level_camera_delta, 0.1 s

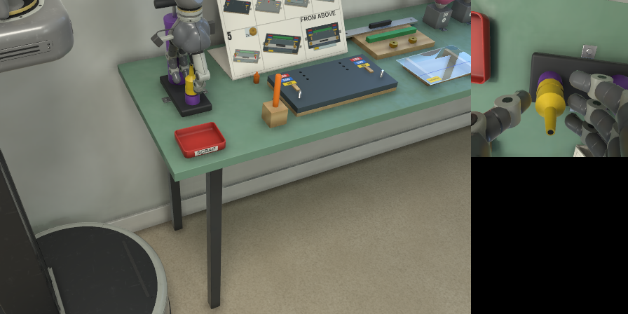R -93 700 1082, 0 100 0, -48 0 88, 45, tips 0 -35 176, 30 32 178, 0 33 178, -30 32 178. Base. Camera 792, 2 67 74, 100 -3 0

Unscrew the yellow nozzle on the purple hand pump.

R499500499500553500501t500499500i500500500m500500500r500500500
